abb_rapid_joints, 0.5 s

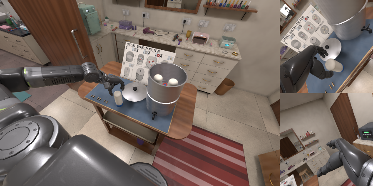R joints 12 50 71 139 -98 91 -104, 280 -369 1372, 75 60 -29, 67 -67 32, 96, tips 15 -12 123, 21 106 124, 4 106 125, -13 107 122, -28 104 102. L joints 84 92 -102 119 68 -40 20, 380 414 971, 0 0 -100, -96 27 0, 59, tips 15 -10 124, 24 -84 125, 7 -84 125, -10 -40 66, -21 -39 60. Torso joints 379. Base. Head 30 48. Camera 58 73 1471, 58 32 -75, 50 -87 2
T_ROB_R: MoveAbsJ [12.4,49.9,70.6,138.6,-98.2,91.1,-104.5], vmax, fine, tool0;
T_ROB_R: g_MoveTo 96.0;
T_ROB_R: Set_thumb [15.0,-12.1,123.1];
T_ROB_R: Set_index [21.1,105.7,124.2];
T_ROB_R: Set_middle [4.0,106.4,125.3];
T_ROB_R: Set_ring [-12.5,106.7,121.6];
T_ROB_R: Set_little [-28.1,104.4,102.2];
T_ROB_L: MoveAbsJ [84.5,91.9,-101.6,119.2,68.0,-40.0,20.3], vmax, fine, tool0;
T_ROB_L: g_MoveTo 58.9;
T_ROB_L: Set_thumb [15.2,-10.2,124.4];
T_ROB_L: Set_index [24.0,-84.3,125.2];
T_ROB_L: Set_middle [6.5,-83.9,125.4];
T_ROB_L: Set_ring [-9.6,-40.4,66.0];
T_ROB_L: Set_little [-21.0,-38.8,59.7];
Set_torso [378.6];
Set_base [0.0,0.0,0.0];
Set_head [29.9,48.1];

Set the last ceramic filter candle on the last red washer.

T_ROB_R: MoveAbsJ [12.4,49.9,70.5,138.6,-98.2,91.1,-104.5], vmax, fine, tool0;
T_ROB_R: Set_thumb [14.9,-12.0,123.1];
T_ROB_R: Set_index [21.1,105.6,124.2];
T_ROB_R: Set_ring [-12.6,106.7,121.6];
T_ROB_L: MoveAbsJ [81.2,90.2,-104.0,117.5,63.0,-35.4,23.7], vmax, fine, tool0;
T_ROB_L: g_MoveTo 59.7;
T_ROB_L: Set_thumb [15.3,-9.6,124.4];
T_ROB_L: Set_index [24.2,-84.7,125.2];
T_ROB_L: Set_middle [6.5,-84.3,125.4];
T_ROB_L: Set_ring [-9.6,-40.5,65.3];
T_ROB_L: Set_little [-20.8,-38.8,59.7];
